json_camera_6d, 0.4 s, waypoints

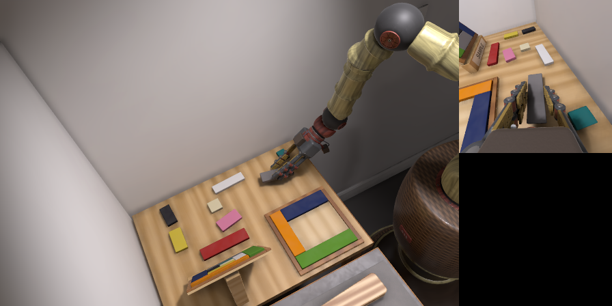R 176 61 1425, -62 65 44, -20 -68 71, 38. Base. Camera 1239, -14 -60 -79
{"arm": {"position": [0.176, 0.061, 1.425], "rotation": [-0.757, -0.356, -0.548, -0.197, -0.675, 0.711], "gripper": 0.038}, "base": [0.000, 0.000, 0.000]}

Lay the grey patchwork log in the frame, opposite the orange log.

{"arm": {"position": [0.221, 0.096, 1.369], "rotation": [-0.732, -0.554, -0.396, 0.217, -0.742, 0.635], "gripper": 0.030}, "base": [0.000, 0.000, 0.000]}
